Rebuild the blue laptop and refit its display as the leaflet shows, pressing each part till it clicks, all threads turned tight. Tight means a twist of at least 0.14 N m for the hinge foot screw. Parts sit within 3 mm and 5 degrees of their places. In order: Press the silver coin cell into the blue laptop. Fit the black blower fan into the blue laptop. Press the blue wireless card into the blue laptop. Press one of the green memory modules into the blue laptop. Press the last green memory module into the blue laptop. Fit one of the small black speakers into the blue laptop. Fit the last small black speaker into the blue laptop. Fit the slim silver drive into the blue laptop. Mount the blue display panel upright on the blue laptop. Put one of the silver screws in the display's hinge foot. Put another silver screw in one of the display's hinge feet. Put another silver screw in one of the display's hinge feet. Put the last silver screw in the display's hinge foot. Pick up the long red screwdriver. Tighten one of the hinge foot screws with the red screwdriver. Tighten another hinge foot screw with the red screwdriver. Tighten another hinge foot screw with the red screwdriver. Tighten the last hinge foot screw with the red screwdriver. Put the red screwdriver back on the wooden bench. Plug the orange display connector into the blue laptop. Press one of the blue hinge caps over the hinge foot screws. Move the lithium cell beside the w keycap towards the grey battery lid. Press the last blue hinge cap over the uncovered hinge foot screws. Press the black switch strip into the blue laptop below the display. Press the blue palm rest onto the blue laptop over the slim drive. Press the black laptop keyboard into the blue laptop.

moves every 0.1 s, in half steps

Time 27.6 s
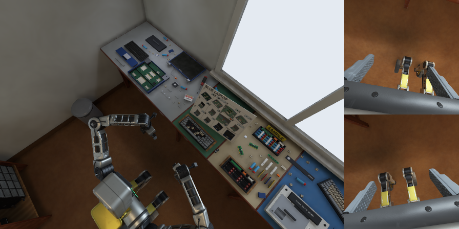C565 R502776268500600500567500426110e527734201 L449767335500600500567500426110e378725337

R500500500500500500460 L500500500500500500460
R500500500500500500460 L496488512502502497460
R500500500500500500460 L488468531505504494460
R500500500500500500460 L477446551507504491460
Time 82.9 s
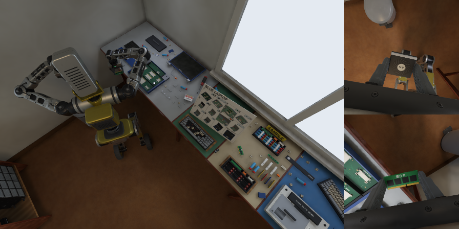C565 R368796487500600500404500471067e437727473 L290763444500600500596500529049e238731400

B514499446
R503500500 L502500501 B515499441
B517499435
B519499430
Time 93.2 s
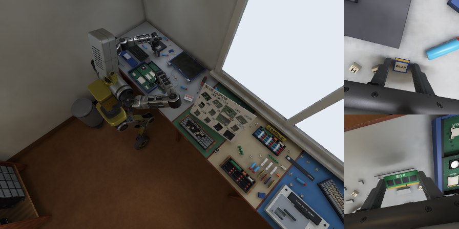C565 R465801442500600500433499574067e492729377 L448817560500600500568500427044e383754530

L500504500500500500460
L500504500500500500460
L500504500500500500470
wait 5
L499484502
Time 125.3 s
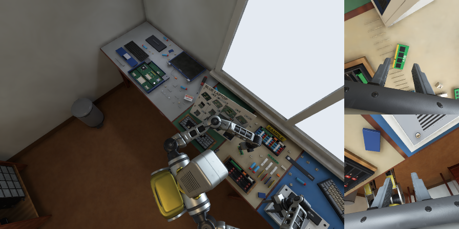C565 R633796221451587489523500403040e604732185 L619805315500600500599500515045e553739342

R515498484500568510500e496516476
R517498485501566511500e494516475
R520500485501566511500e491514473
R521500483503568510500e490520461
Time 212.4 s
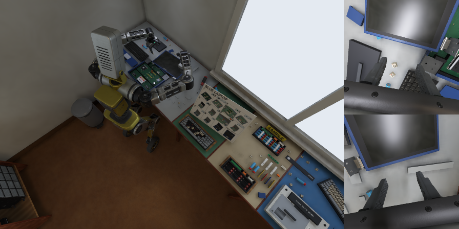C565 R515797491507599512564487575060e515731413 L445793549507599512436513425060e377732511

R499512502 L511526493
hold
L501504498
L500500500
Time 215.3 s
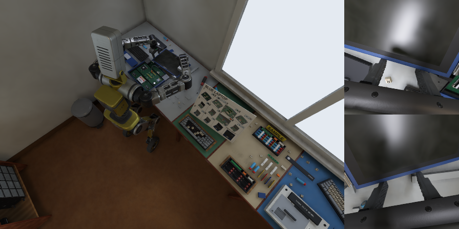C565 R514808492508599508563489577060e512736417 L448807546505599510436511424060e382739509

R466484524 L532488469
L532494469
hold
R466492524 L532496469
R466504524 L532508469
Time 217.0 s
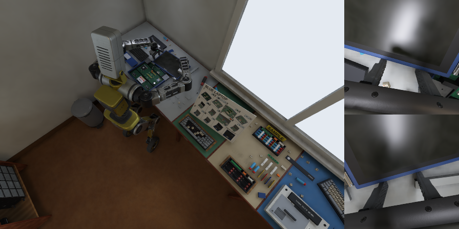C565 R514814492505599511564488576060e513740416 L449812546505599512436512424060e383742508

R498508503 L516500487497504498500
R490504510502498501500e495496509 L519502482495504496500
R479502517503496505500 L522502479497506495500
R471500523505494507500 L523504477
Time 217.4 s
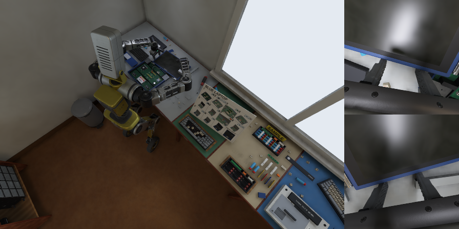C565 R514815491505599511564488576060e512740416 L449812546505599512436512424060e384742508

R465498528 L523504477495506496500
R463498530505494507500
hold
hold
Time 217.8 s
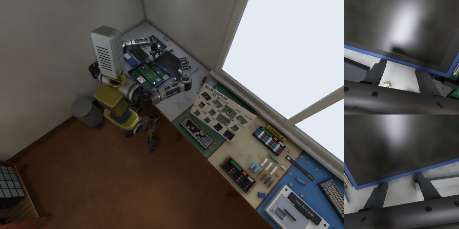C565 R514815492505599512564488576060e512740417 L449812547505599513436513424060e384742508

R466488524 L528492471
R464478525505492507500 L529482470
R466468524 L531474471
R466462524 L532470469
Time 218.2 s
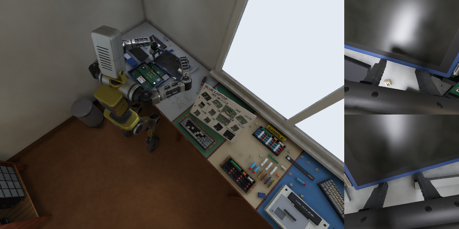C565 R514814492505599511564489576060e512739417 L449810547503599513436512424060e383741508

R467462525 L532470469
R467464525 L532470469
R466472524
L532490469
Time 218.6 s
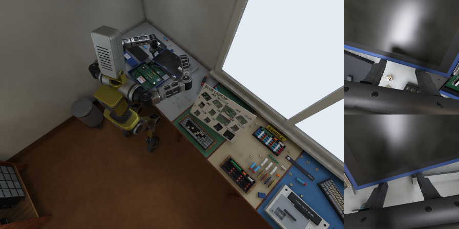C565 R514809492505599511564489576060e513737416 L449805547503599512436512424060e383739508

hold
hold
R467464525 L532470469
R467438525 L532444469e504466501
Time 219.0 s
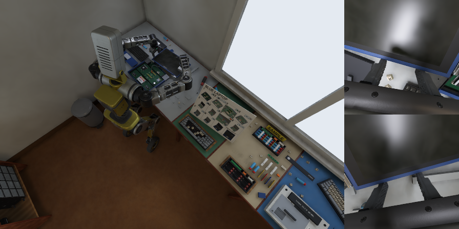C565 R513808492505599510564489576060e513737416 L449805547503599512436511424060e383738509

R466424524 L532430469
R464426523e499464502 L531432468e506480499
R458426523e496476505 L526432467e496470502
R453426521509494505500e498468503 L519434467495508491500e489460504
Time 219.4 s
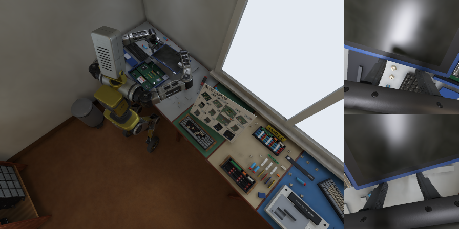C565 R513795492505599510564489576060e514731415 L448792547503599512436511424060e381731510

R448432517512494502500e500466497 L517440465498508486500
R445440518515496497500e501466493 L515452466501510483500
R441446517519498495500 L514460470505512478500
R436450516522498492500 L512464469506514477500
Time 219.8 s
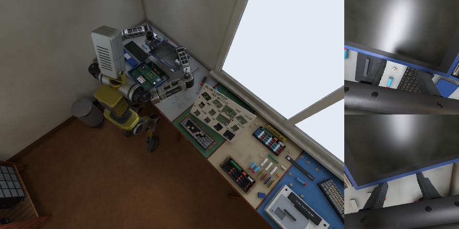C565 R509783491511598515564481574060e515724412 L444780547509598517435519426060e371725512

R433452513522498489500 L509466466509514476500
R432454512523498487500 L506468467509514476500
R429456512523498487500 L505470465508516473500
R429458512523496490500 L502470466507516475500
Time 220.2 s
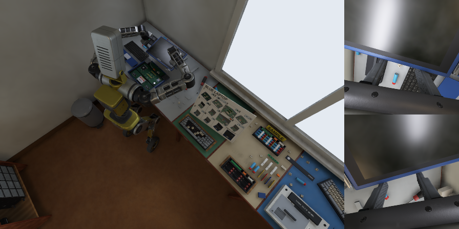C565 R501776489524594524564466569060e515720409 L439775547522594527436535432060e357723514

R427458511523496490500 L503468464509516476500
R429460512523496487500 L504468463509516476500
R429460512523496487500 L503468464509518476500
R429460512523496487500 L503468464509518476500
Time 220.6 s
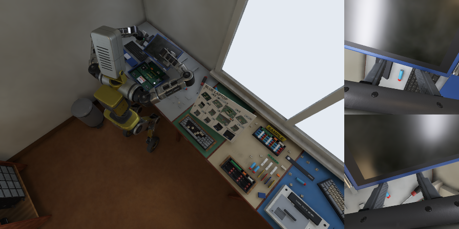C565 R492769486537587532561451562060e514715410 L432770547534587535438549439060e343723514

R429460512523496487500e478470528 L504466463510518478500
R503500500500500500500 L501500498500500500500
R519512505
hold
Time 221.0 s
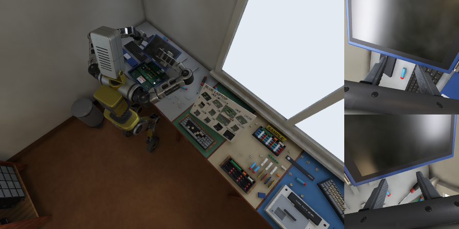C565 R491768486540585533561448560060e513714411 L431768547537585538439553440060e340723513

L498500499
hold
hold
hold
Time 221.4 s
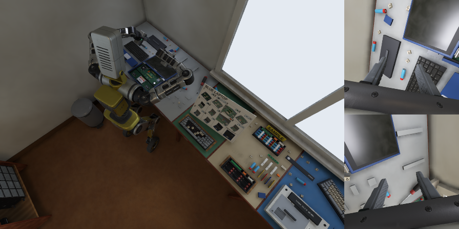C565 R490768486540585534560448560060e513714411 L431768547537585537439553441060e340723513

hold
hold
hold
hold
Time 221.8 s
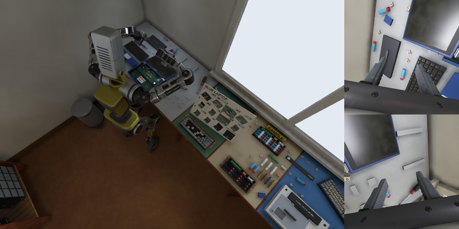C565 R490767486540585534560448560060e513714411 L431768547537585537439553441060e340724513

R500518497494500508500 L498516499494500508500
R499536494488500516500 L496534499486500514500
R501556493481500523500 L496552499480500522500
R500566490478500528500 L494564498474500526500
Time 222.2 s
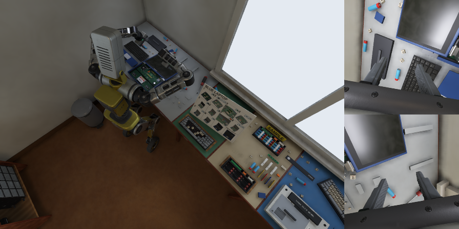C565 R490773485533590529564456563060e514717411 L431773547531590531436544437060e344725514

R499574489475500531500 L493572497472502529500
R497576488474500533500 L493574497471502530500
R497568488476500530500 L494564498475500528500e562514499
R500556490480502525500 L494552498478500524500
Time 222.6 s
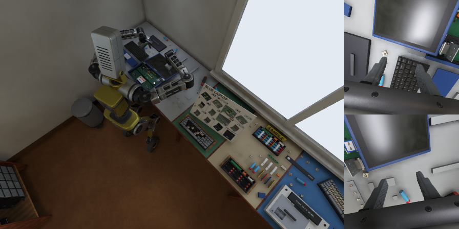C565 R490790482509599509571488569060e515726412 L429790546508599509428512431060e357729515

R499542492485500519500 L494540498483500518500
R498530496490500513500 L496530499488500511500
R498514499495500506500 L498514499495500506500
hold
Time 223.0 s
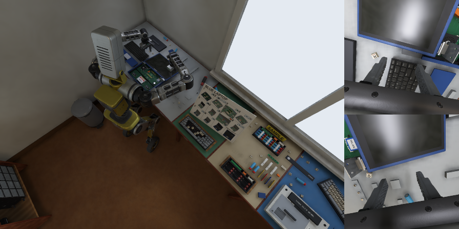C565 R490797481499600500572501569060e514731414 L428796546499600500428499431060e364732514

L500500500
hold
R500504500 L500504500
R500526500 L500526500
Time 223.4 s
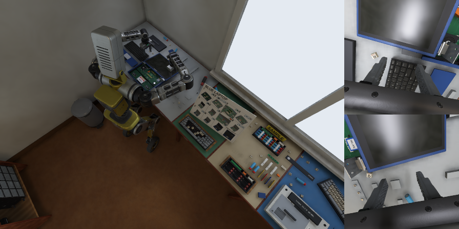C565 R490797481498600500572501569060e514731414 L428797546499600500428499431060e365732514

R500550500498500499500 L501550498
R499556502 L503556500
R499546502 L503546500
R500538500501502498500 L500536500
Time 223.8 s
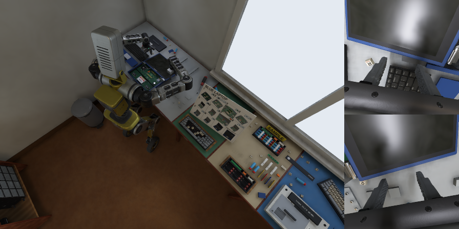C565 R490808481499600500572501569060e513736415 L428808545499600500428499431060e366737514

R500532500 L501532498
R495522503 L504522495
R491512508e494500511 L507512491
R490504513502498501500 L512504489498502499500
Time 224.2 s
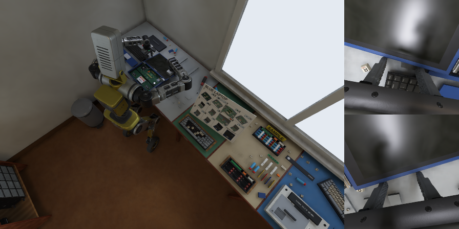C565 R488812482499600500573500569060e512738417 L429812544499600500428499431060e367740513

R488500516503496502500 L514502486497502498500
R483500518505496504500 L517500482498504496500
R477498523 L522500476497506495500
R477498523506496505500 L526500474494506495500
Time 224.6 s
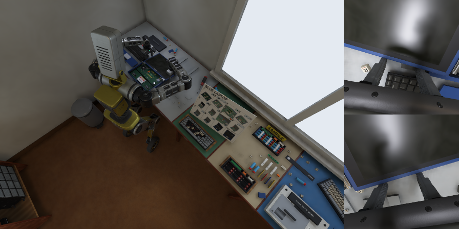C565 R488812483500600500572500570060e512738418 L429812544499600501428500431060e367740513

hold
R477498520
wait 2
R474494523 L528496471
R473490524 L531492468
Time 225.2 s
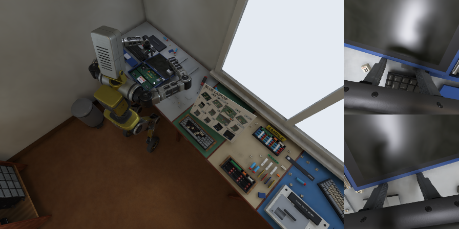C565 R488812483500600500572500570060e512738418 L429812545499600501428500431060e367740513

R472486526 L531486468492508494500
R471482523 L532484467
R473482524
hold
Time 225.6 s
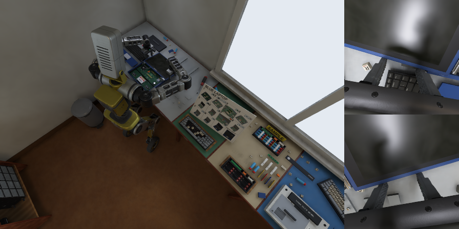C565 R488812483500600499572501570060e511738418 L429810545498600501428499431060e367740513

L532494467
hold
R473486524
R474478523516498500500 L532488472498508483500e488490503
R475470521522500492500 L533480478505510478500
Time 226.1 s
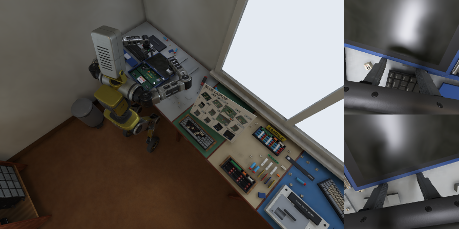C565 R488810483503600502572496569060e512737418 L430809545502600504428504431060e366739514

R474466520523500487500 L532474479508510473500
R474468523524500486500 L532476479508510473500
R476468524523500487500 L533476481508512473500
R477470523522498489500 L533478478506510477500
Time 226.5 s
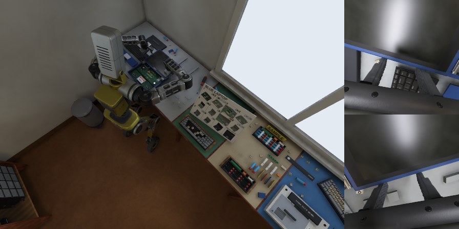C565 R488805484516598513572479566060e513734416 L431805547515598515427521434060e357737515

L531484474502510484500
hold
R478490521 L528494471
hold
R478488521509496502500 L528492471495508491500
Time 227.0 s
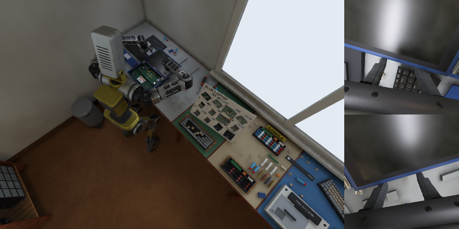C565 R488805484519597515572476565060e513733416 L431804547517597517428524435060e355736515

R478482524515494497500 L528486474501510486500
R477474525519494492500e495486509 L527480476506508479500
R479470527522494489500e494482511 L527476476509508476500
R479470527523494487500 L529474477509510476500
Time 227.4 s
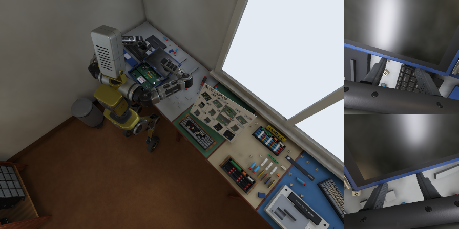C565 R488802485527594521569466563060e513730416 L431802548525594524430534437060e350735515

R479472527524494486500 L529476477512510476500
R479468527524494486500 L529474477512510476500
R479468527522492485500 L529474477510510475500
R480468528521492486500 L529474477510510478500
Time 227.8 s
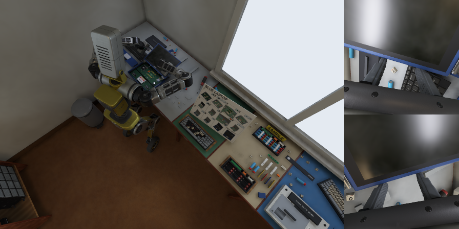C565 R488798486539587532564450558060e512729417 L431798549537587534436550442060e343735514

R479472527520492488500 L529476477509510479500
R480474525519492489500 L529478477508510481500
R478480524 L527484473504510485500
R478486521510492500500
